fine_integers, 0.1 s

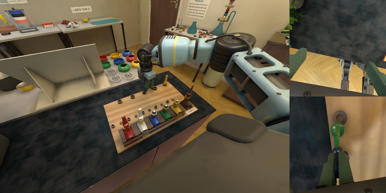R 619 -267 57, 0 -1 -100, -99 -12 0, 6. L 438 271 261, 0 0 -100, 0 -100 0, 110. Base. Head -29 48. Camera 222 -38 466, 59 -32 -74, -48 -88 0
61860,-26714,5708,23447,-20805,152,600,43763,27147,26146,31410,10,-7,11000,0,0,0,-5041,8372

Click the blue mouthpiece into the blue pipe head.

61418,-26508,8301,23462,-20818,153,0,43759,27150,26147,31410,11,-7,11000,5,-3,0,-5034,8371
